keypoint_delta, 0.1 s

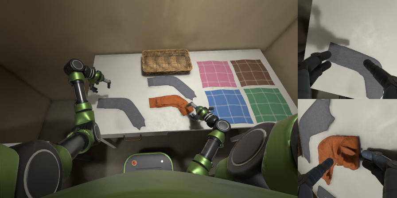R 278 815 343, -30 82 50, 42 58 -70, 57, tips 0 -37 145, 12 37 146, -12 37 147. L -308 737 471, 0 100 0, 95 0 30, 65, tips 0 42 146, 12 -40 147, -12 -40 147. Base. Head -3 62. Camera 1663, 0 88 47, 100 0 0

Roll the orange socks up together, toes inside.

R499513502503500496496493508t500506499i500495500m500495500 L500500500504500501496500499t500500500i500500500m500500500
